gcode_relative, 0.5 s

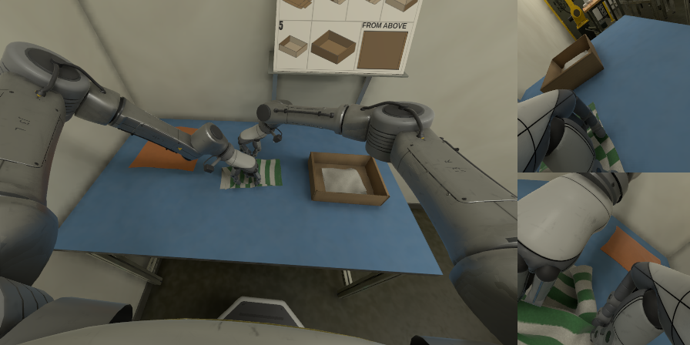R 687 94 848, 0 2 -100, -1 100 2, 0, tips 16 37 134, 21 50 134, 5 48 134, -11 52 131. L 566 90 828, 0 0 -100, -10 100 0, 30, tips 13 -19 134, 16 -85 136, 6 -47 80, -11 -44 71. Base. Head 5 50. Camera 134 8 1413, 64 6 -77, 9 -100 0

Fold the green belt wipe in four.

T2 G91 G1 X4.1 Y19.8 Z9.9 A-5.0 B-0.5 C0.0 S25.4
T2 M100 (thumb) 0.2 2.0 -0.2
T2 M100 (index) -0.5 1.5 -0.5
T2 M100 (middle) 0.3 -0.9 0.1
T2 M100 (ring) 0.0 0.0 0.2
